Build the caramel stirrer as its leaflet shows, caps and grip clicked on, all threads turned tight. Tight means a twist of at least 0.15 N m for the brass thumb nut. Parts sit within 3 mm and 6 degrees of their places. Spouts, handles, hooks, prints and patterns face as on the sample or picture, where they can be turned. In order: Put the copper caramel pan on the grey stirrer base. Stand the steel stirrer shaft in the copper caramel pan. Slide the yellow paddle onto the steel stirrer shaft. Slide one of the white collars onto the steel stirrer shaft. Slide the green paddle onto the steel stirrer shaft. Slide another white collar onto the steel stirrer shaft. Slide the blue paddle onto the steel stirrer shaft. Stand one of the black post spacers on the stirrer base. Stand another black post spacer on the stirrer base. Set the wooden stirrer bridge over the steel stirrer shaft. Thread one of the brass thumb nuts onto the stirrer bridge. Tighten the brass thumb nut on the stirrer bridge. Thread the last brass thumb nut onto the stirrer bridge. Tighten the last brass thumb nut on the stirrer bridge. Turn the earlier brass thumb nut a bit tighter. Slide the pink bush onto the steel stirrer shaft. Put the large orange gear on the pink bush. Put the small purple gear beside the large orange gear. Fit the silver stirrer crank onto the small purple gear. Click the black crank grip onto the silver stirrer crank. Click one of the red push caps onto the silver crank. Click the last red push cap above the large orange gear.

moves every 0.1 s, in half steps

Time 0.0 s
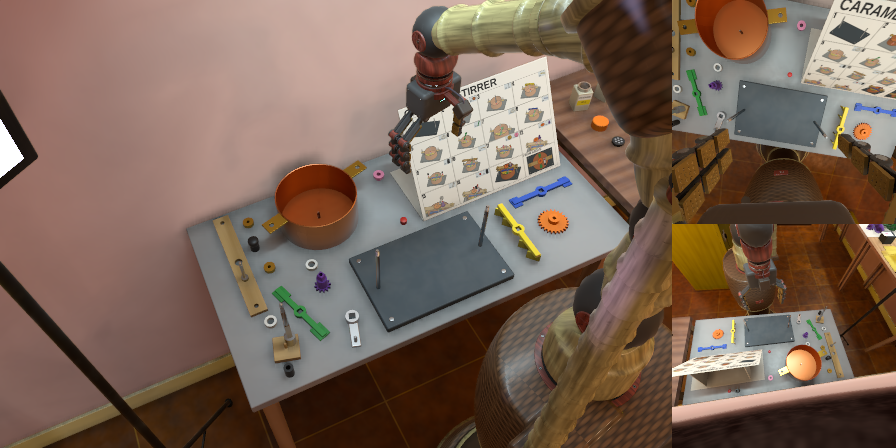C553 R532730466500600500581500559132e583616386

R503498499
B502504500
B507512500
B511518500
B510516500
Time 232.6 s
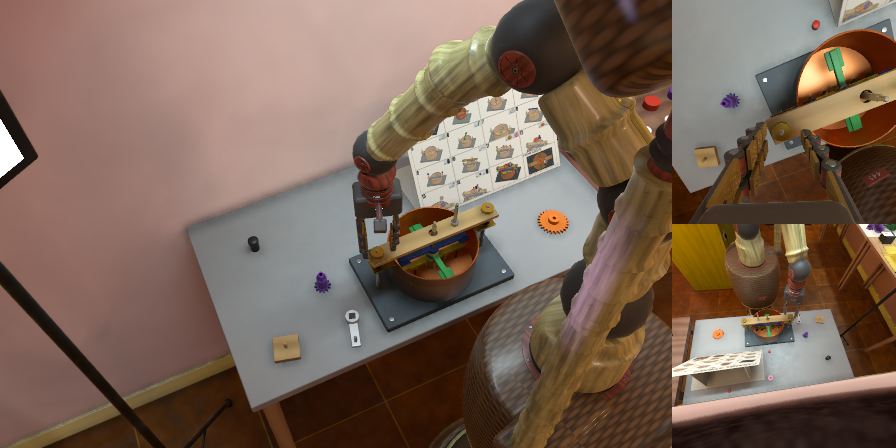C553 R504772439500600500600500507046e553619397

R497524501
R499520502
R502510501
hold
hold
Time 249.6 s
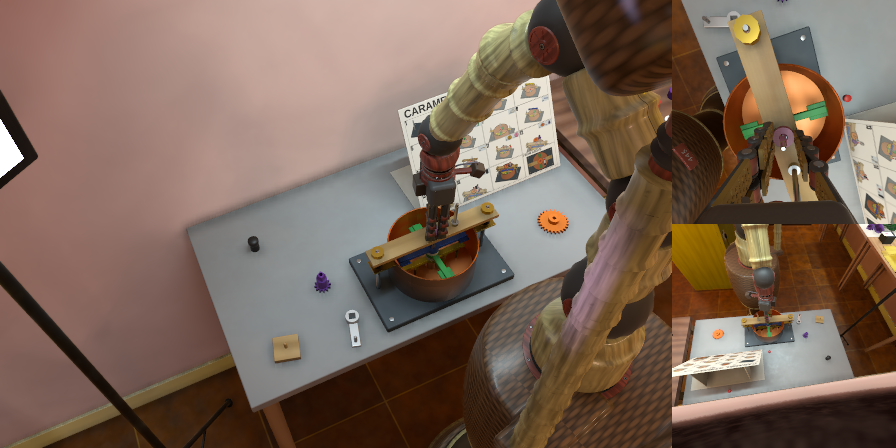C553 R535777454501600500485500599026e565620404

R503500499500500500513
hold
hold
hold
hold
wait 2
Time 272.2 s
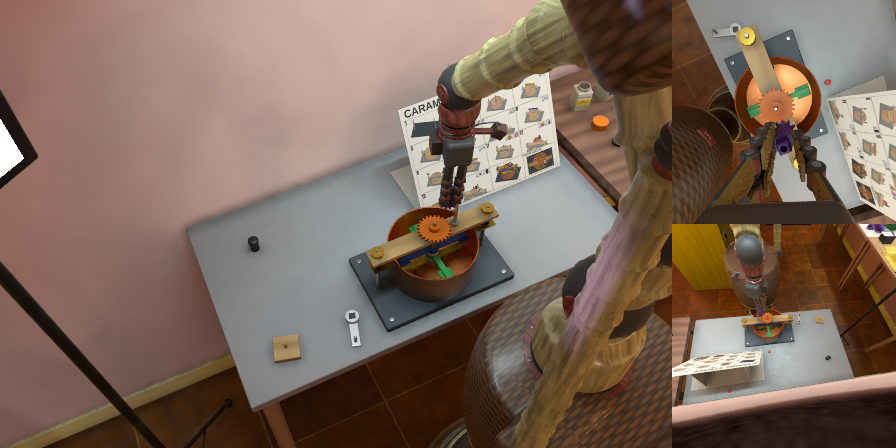C553 R542752457500600500493500600023e576610390

R503498499
hold
hold
hold
hold
hold
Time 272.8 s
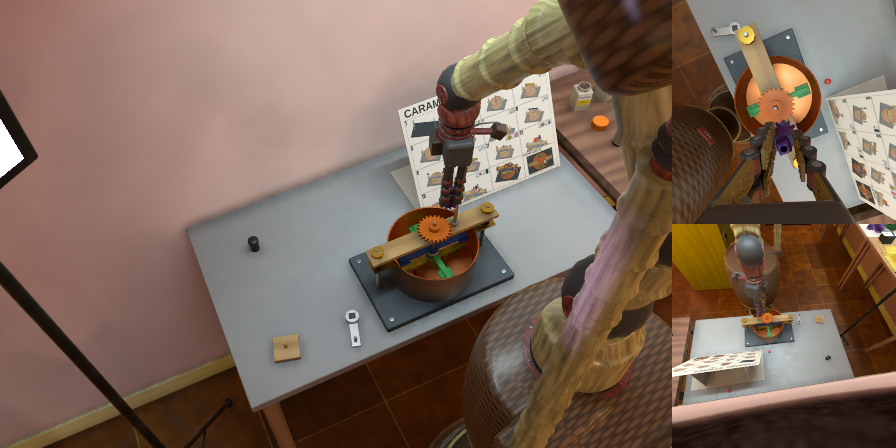C553 R542753457500600500493500600023e576610390

R504498500
R506498500
R509500499
R511500500
R513500501
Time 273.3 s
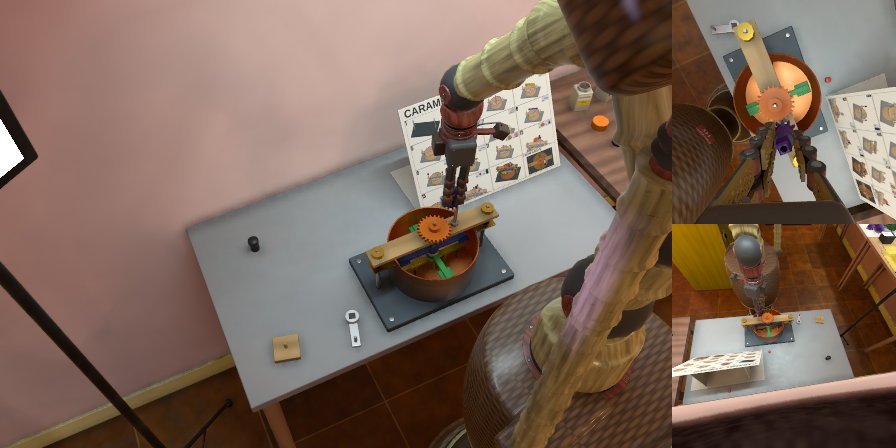C553 R544753458500600500493500600023e576610390

R512500503500498500500
R512500503
R513500501
R513500501
R511502500
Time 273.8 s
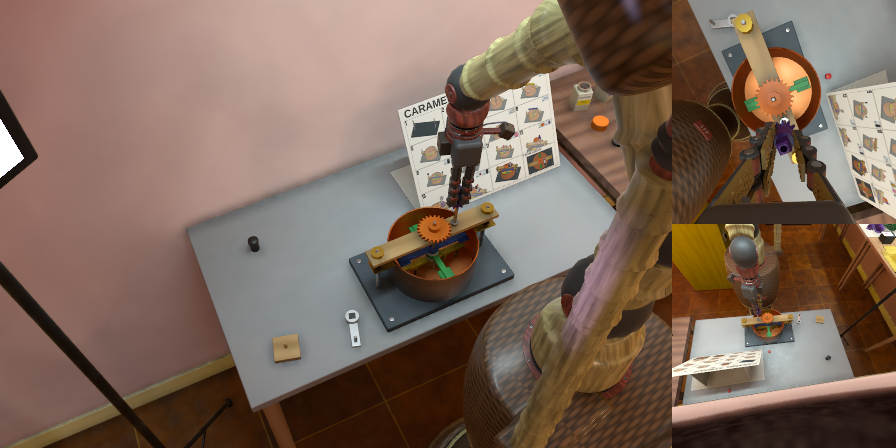C553 R547754458500600500492500600023e577611391

R508504501
R506506500
R504506502
R503506499500498500500
R501506498
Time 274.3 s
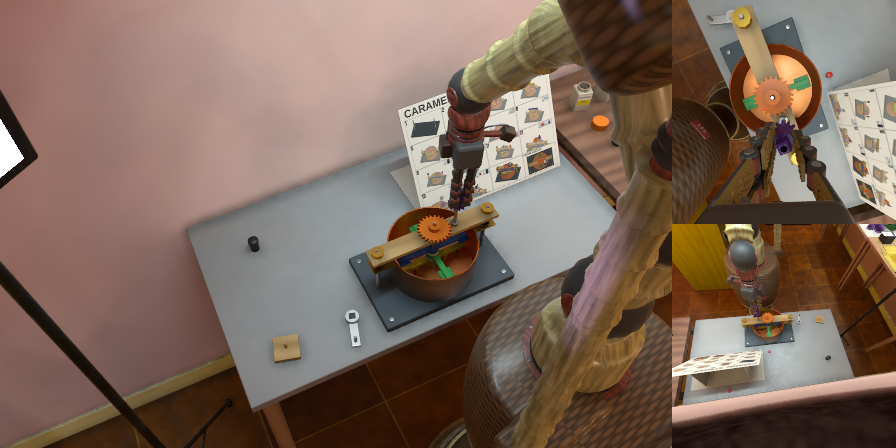C553 R547756459500600500492500600023e577611393

R501506498500500500500
hold
R503500499
hold
R503500499
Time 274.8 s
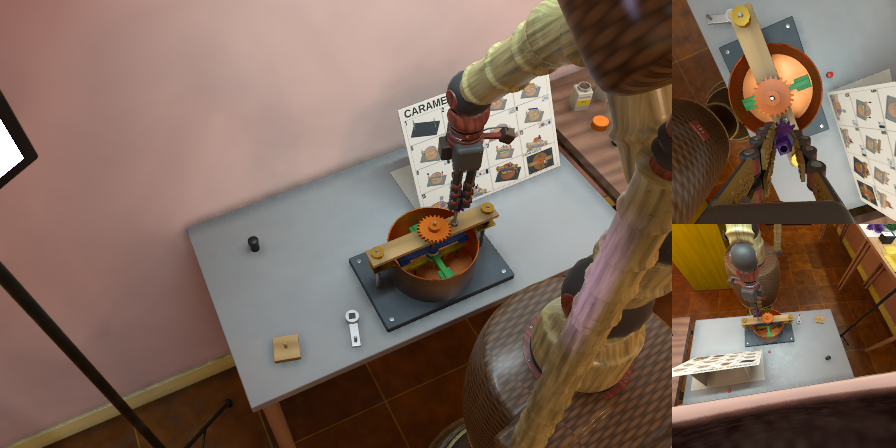C553 R547758459500600500492500600023e576612394

hold
hold
R503498499
hold
hold
hold
R501500498
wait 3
R503502499
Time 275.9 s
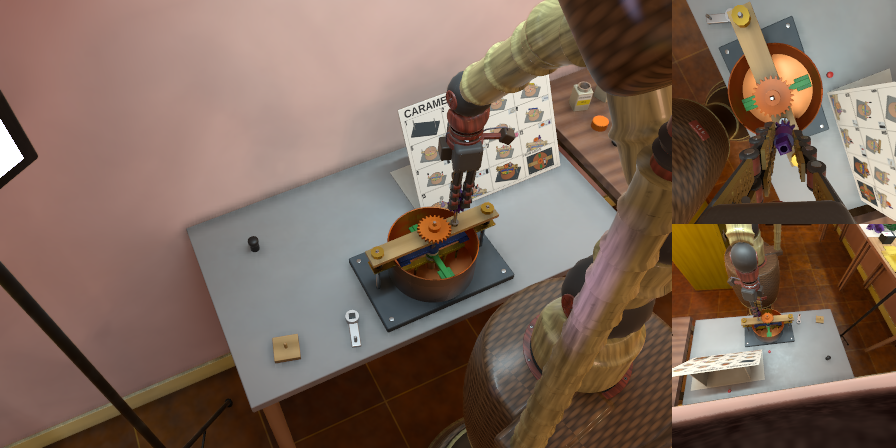C553 R547758459500600500492500600023e576612394

R503506499
R503510499
R503514499
R503498499
hold
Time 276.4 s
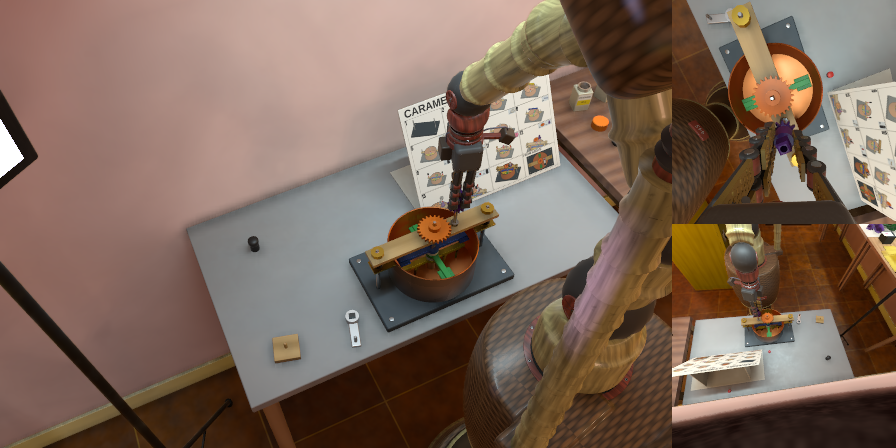C553 R547758459500600500492500600023e576612394

hold
hold
hold
hold
hold
R503498497500498500500
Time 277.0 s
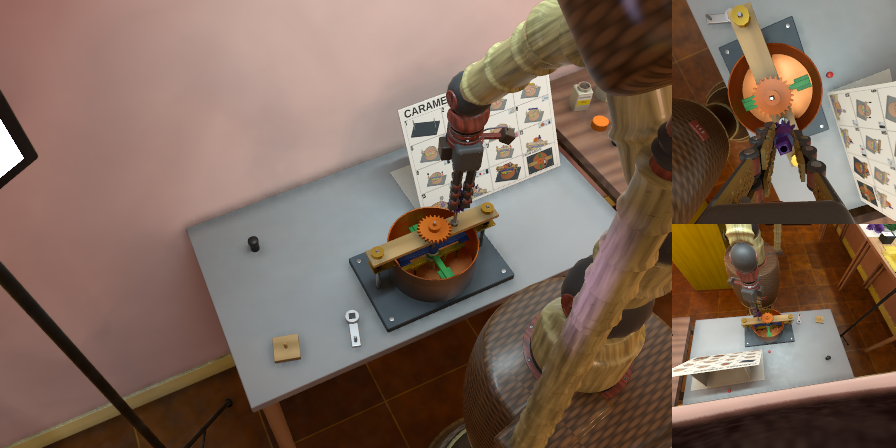C553 R547758459500600500492500600023e576612394

R503498497500496500500
R502496496500496500500
R501496498500496500500
hold
R503500499
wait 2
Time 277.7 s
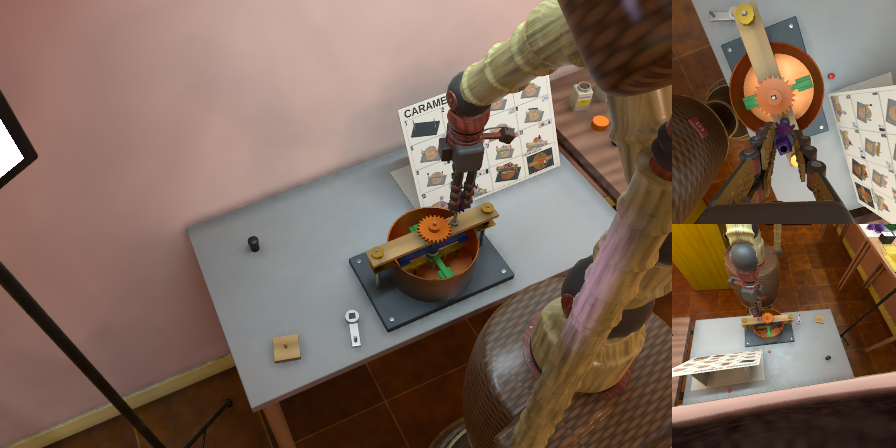C553 R547758458500600500488500599023e576612394

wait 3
R504500500
hold
R502500501
R500498500
R501498498
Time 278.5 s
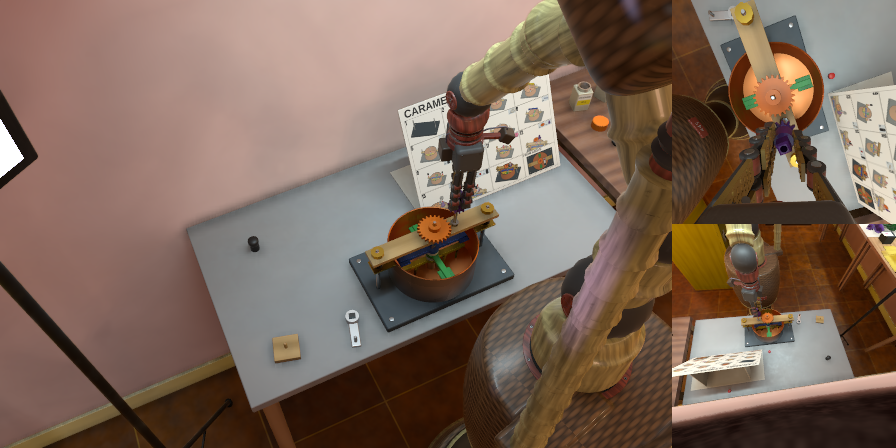C553 R547758459501600500488501599023e576612394

hold
R502498496
R501500498
R501502498
R503504499
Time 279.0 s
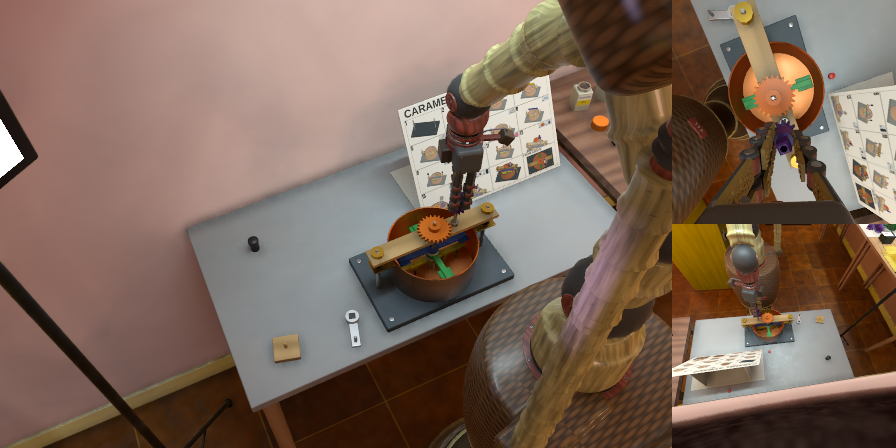C553 R547759459501600500488500599023e576612394

R503506499
R501508498
R501508498
R503508499
R503508499
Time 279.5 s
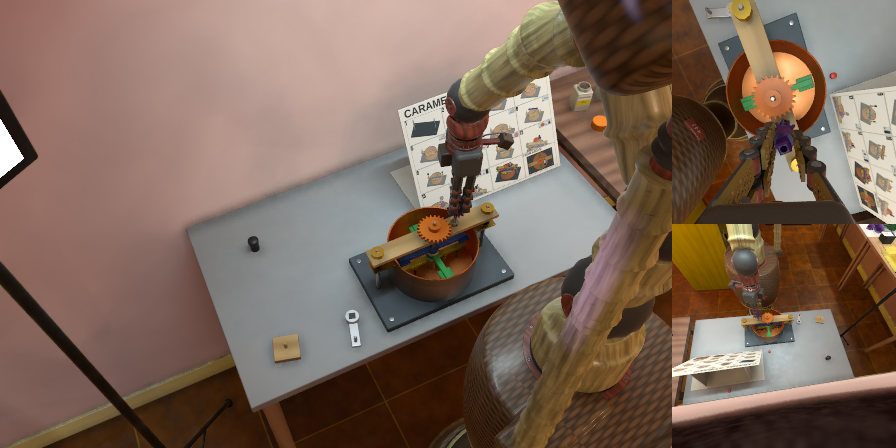C553 R548762459501600500488501599023e575613396

R503508499
R503508499
R503508499
R501508498
R501508498
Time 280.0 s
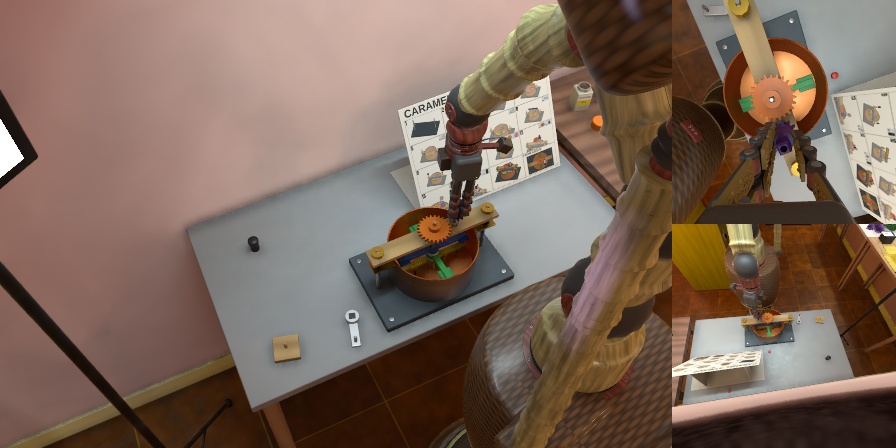C553 R547765459500600500488500599023e574614398

R503508499
R503508499
R503508499
R503508499
R501508498
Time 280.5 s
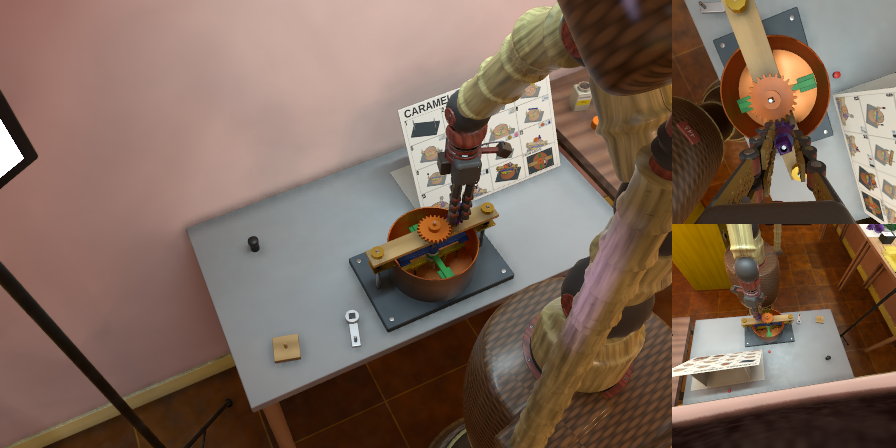C553 R548768459501600499488501599023e573616400

R501508498
R503508499500502500500
R503506499499504502500
R503506499499506502500
R503504499500508500500
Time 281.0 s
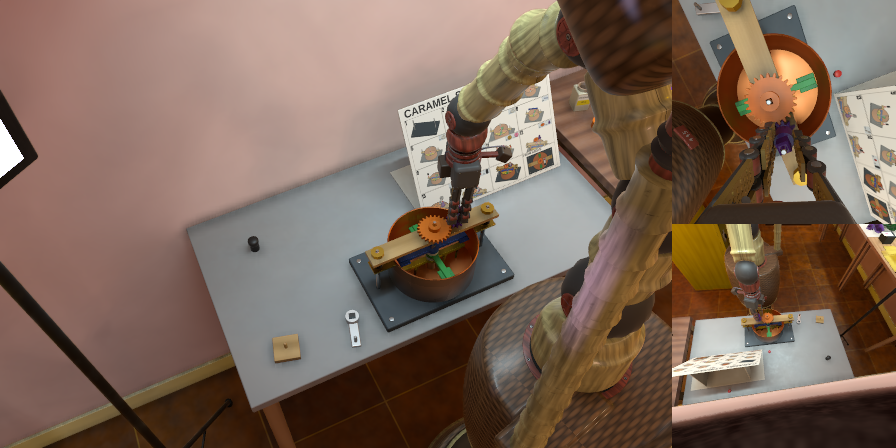C553 R548771459500600499492501600023e572617403

R501504498
R501502498500502500500
R501502498
hold
hold
R503498499
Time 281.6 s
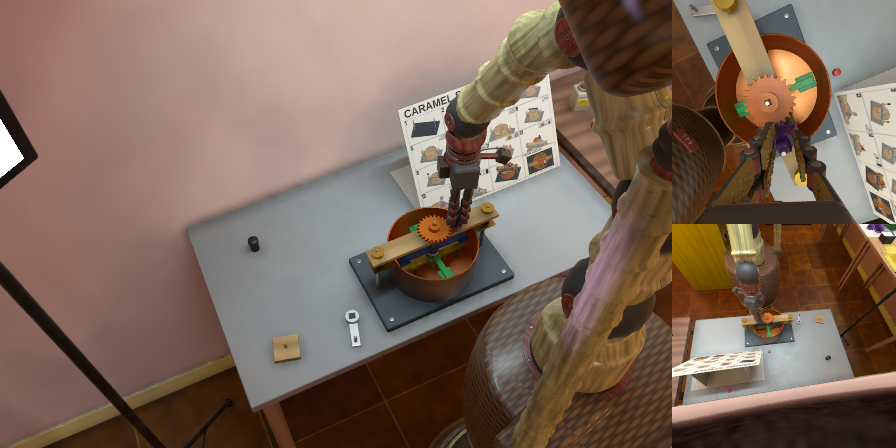C553 R547771459500600499494501600023e572617403

hold
hold
R501498498
R501498498500500500513
hold
hold
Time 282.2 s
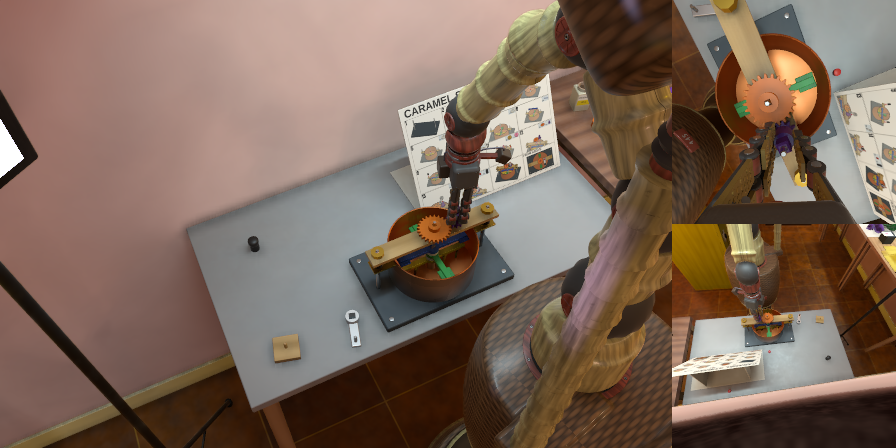C553 R547771459500600499494501600023e572617403

hold
hold
hold
hold
hold
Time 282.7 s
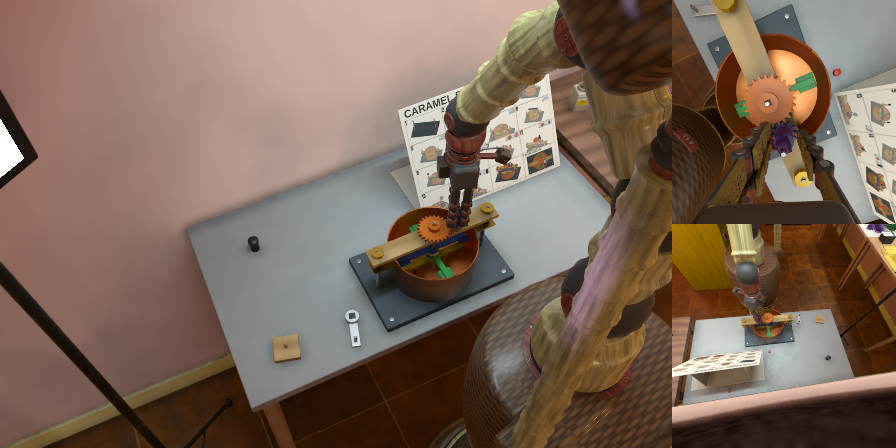C553 R547771459500600499494501600036e572617403

hold
hold
R503484499
R503466499
R498438495502500501500
R491420490502500501517
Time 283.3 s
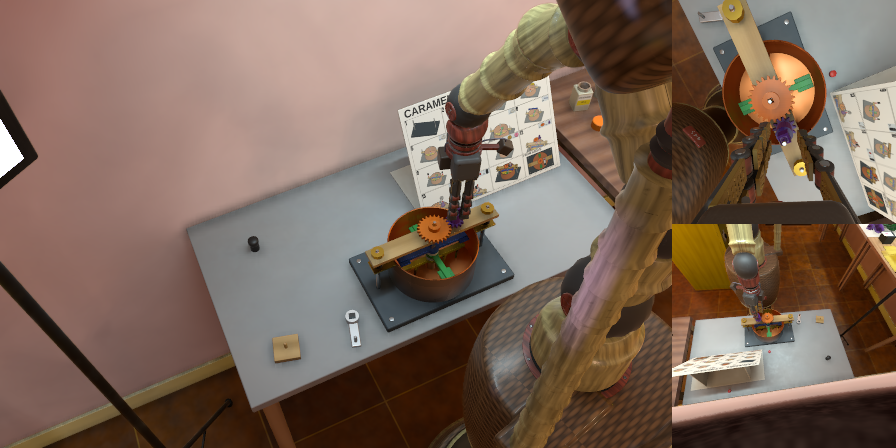C553 R547762458500600500494500600036e574614398

R469434476
R443464464
R422496453498498499500
R411516444
R408526441499498502500
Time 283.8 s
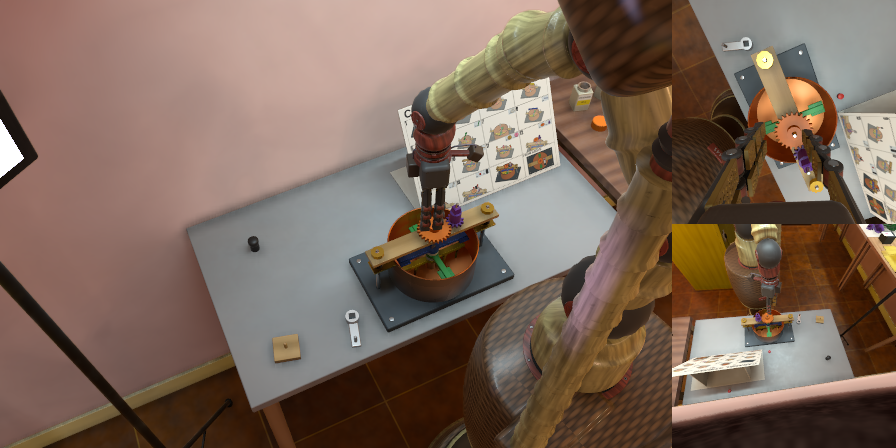C553 R529758447501600500493500600053e572612390

R410528440499496502500
R411526438
R411528438
R411530442498498504500
R414538446498496504500
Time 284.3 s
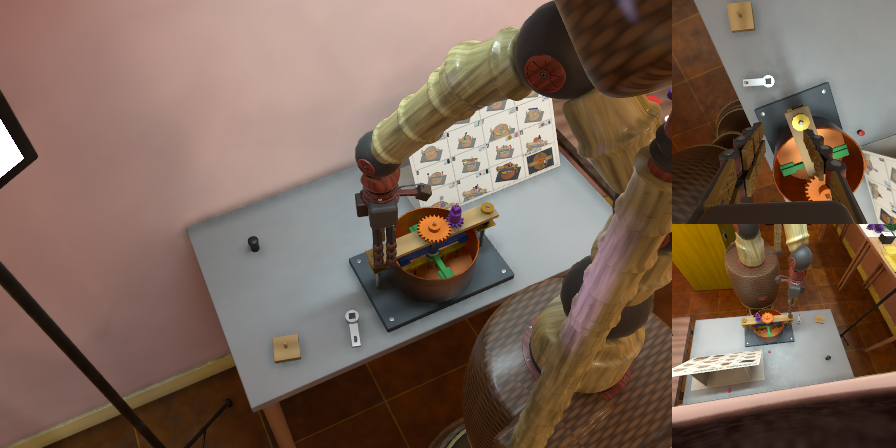C553 R506765433501600501491500600053e558616391

R431556452
R447576461
R464592472
R473602480499498502500
R481604484
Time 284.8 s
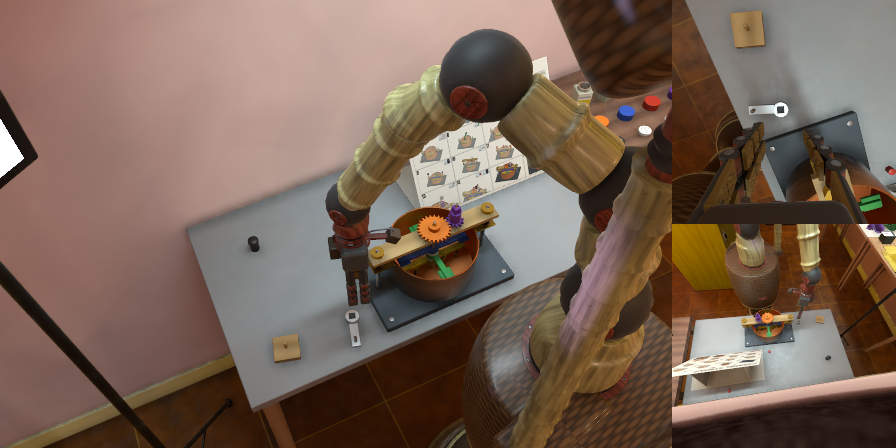C553 R492787424501600500489500599053e538628396

R483596484
R487572488
R493546491
R498520495
hold
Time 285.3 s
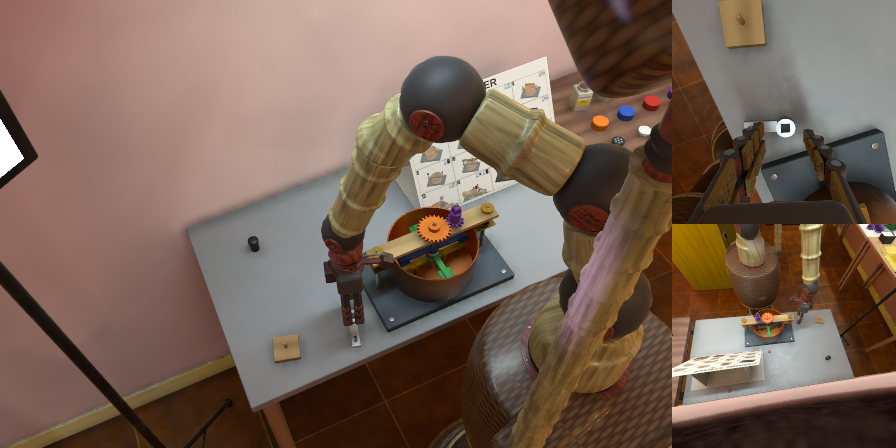C553 R488804421500600500489500599053e527640400

hold
R502504501500500500490
R501510503
R501520503
R501528503
